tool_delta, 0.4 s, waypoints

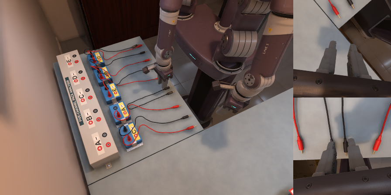R 86 800 604, 4 100 -6, -51 7 86, 25. L 302 671 381, -16 98 8, 42 0 91, 25. Base. Camera 870, 0 84 54, 100 0 0

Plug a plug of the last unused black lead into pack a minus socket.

R475504522494472508500 L500499500500500500500 B500500500
